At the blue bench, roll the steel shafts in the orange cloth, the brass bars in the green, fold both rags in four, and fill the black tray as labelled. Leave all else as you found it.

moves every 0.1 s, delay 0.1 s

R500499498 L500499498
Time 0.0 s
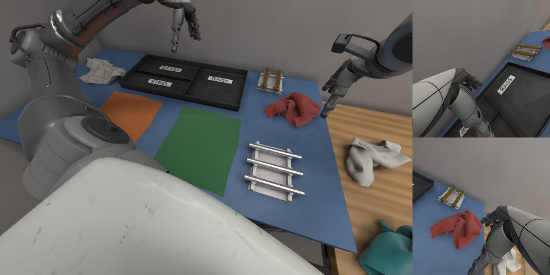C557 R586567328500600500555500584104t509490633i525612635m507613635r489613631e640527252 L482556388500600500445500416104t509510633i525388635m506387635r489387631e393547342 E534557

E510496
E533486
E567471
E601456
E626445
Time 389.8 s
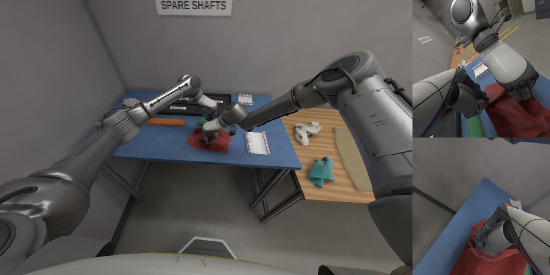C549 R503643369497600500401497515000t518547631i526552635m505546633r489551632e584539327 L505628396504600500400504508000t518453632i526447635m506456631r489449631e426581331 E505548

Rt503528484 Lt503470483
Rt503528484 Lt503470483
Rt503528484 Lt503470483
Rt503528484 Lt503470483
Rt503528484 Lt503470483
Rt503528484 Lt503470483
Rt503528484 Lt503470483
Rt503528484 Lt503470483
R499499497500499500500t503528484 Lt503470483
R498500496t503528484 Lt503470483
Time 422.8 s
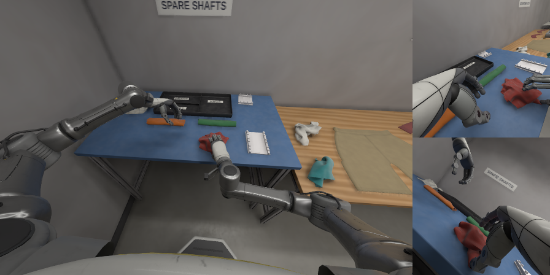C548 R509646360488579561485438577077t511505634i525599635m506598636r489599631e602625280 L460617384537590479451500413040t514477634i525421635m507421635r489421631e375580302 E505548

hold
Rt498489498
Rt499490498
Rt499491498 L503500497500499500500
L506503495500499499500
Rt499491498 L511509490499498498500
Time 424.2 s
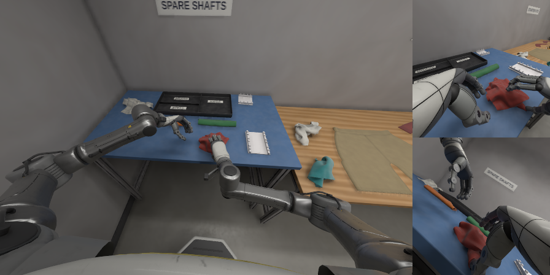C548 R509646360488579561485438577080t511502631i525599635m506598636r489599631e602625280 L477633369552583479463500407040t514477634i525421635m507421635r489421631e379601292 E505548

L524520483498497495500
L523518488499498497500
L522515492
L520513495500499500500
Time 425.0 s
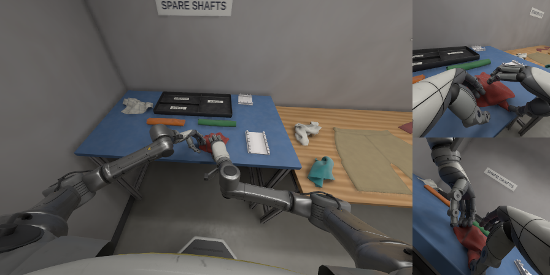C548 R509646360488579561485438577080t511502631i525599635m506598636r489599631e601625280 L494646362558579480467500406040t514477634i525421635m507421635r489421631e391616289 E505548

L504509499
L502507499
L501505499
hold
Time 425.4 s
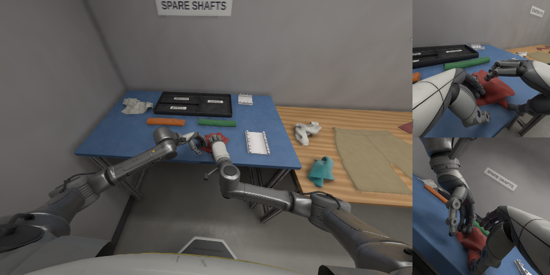C548 R509646360488579561485438577080t511502631i525599635m506598636r489599631e601625280 L495650362558579480467500406040t514477634i525421635m507421635r489421631e393618288 E505548

L501501499
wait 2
L500500500
L498500503r499499501
L496500507
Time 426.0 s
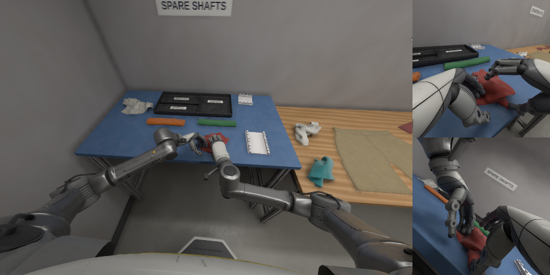C548 R509646360488579561485438577080t511502631i525599635m506598636r489599631e601625280 L495650363558579480467500406040t514477634i525421635m507421635r489422631e393618288 E505548

L494500511
L492500513r499498500
L491500514
L491500514r499497500
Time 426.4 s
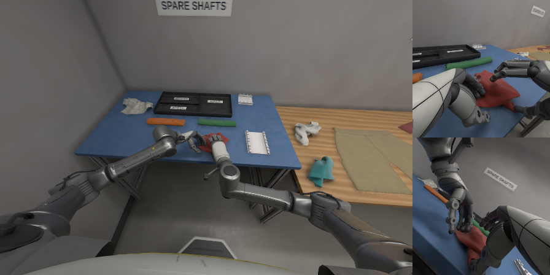C548 R509646360488579561485438577080t511502631i525599635m506598636r489599631e601625280 L493650367558579480467500406040t514477634i525421635m507421635r489422631e392615291 E505548

L491500514
L492500514r499497501
L492500514r499497501
L492500514r499496501
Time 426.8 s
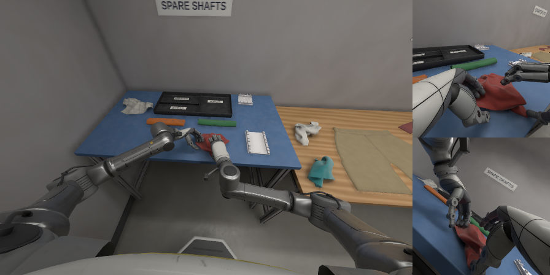C548 R509646360488579561485438577080t511502631i525599635m506598636r489599631e601625280 L489650373558579480467500406040t514477634i525421635m507421635r489422631e391613293 E505548

L491500514
L492500514
L492500512
L494500510
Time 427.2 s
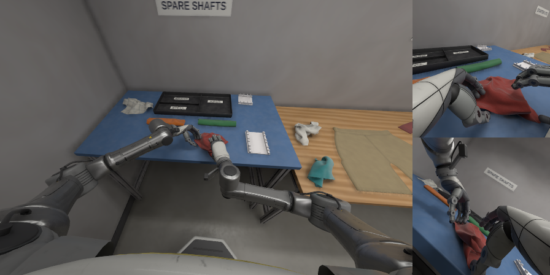C548 R509646360488579561485438577080t511502631i525599635m506598636r489599631e601625280 L486650379558579480467500406040t514477634i525421635m507421635r489421631e391609297 E505548

L496500506
Lr499497501
L500500500
hold
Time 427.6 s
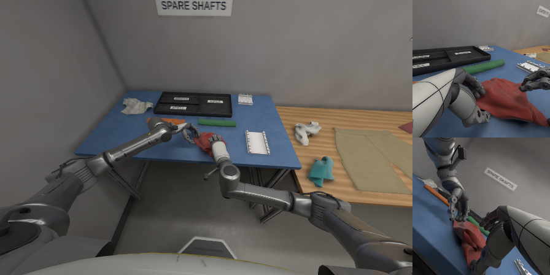C548 R509646360488579561485438577080t511502631i525599635m506598636r489599631e601625280 L484650381558579480467500406040t514477634i525421635m507421635r488421631e391608298 E505548

hold
L499500500
L497500500
L493500500
L489500500
L486501501
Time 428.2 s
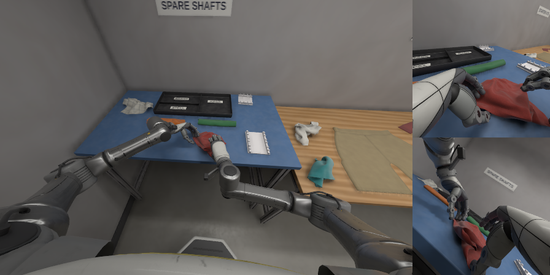C548 R509646360488579561485438577080t511502631i525599635m506598636r489599631e601625280 L482650382558579480467500406040t514477634i525421635m507421635r488419632e389607298 E505548

L485501502
L486501501r500501500
L485500501e493491501
L485500501r499502500
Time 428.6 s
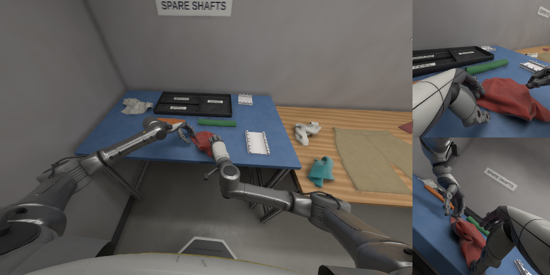C548 R509646360488579561485438577080t511502631i525599635m506598636r489599631e601625280 L477650383558579480467501406040t514477634i525421635m507421635r489418632e387605297 E505548

L485500502
L486500501r499502499
L487500501
L491500500
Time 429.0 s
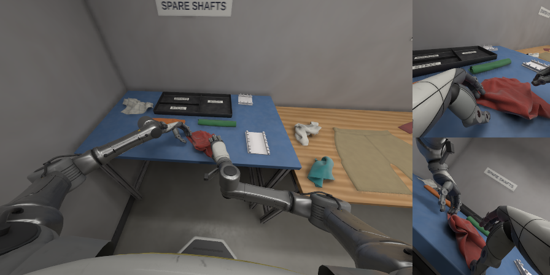C548 R509647360488579561485438577080t511502631i525599635m506598636r489599631e601625280 L470651384558579480467500406040t514477634i525421635m507421635r489420631e383602296 E505548

L494500500r499501500
hold
hold
hold
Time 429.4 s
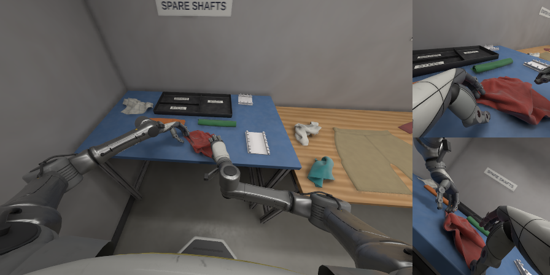C548 R509647360488579561485438577080t511502631i525599635m506598636r489599631e601625280 L468651384558579480467500406040t514477634i525421635m507421635r489421631e383601296 E505548

R501501499499500500500t500500502i500497500m500497500r500496500 L500498499
R501499499498500500500t501505503i500493500m500493500r500493500 L499495499
R500497500497499499500t501509502i500490500m500490500r500490500 L499490499
R500495501497498499500t501509501i500490500m500489500r500490500 L498487499r501500500
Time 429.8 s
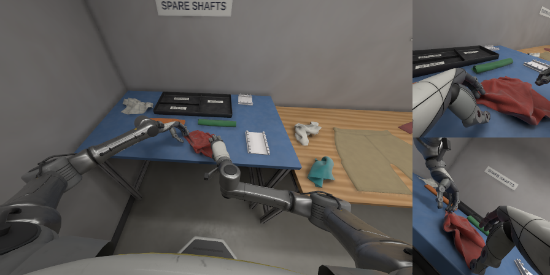C548 R509646360488580558484441579069t511507634i525592635m506592636r489592631e602624280 L468649384558579480467500406040t514477634i525421635m507421635r488421631e382601296 E505548

R500494501495497499500t501509500i500490500m500489500r500489500e504490512 L498485499500500499500
R500494500494497499500t501509500i500489500m500489500r500489500e504488513 L496485499
R500497499492497498500t502510500i500495500m500495500r500495500 L495486499499500498500
R500500498491497497500t502510500i500495500m500495500r500495500 L494488500499499497500
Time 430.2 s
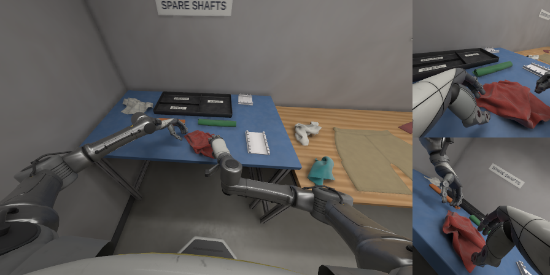C548 R508645360488585551480448583044t513518634i525579636m506579636r489579631e603620285 L466644384559578480467500405040t514477634i525421635m507421635r489421631e380598295 E505548

R500502498490496497500t500502500i500497500 L493489500499499496500
R500502499490496497500t501514497i499488498m500493498r500497500 L492490499499499496500
R501501499490497497500t500501500i500498500m500499500 L492490499499499496500
R501502499490497497500t500501500i500499500 L493490499498499496500
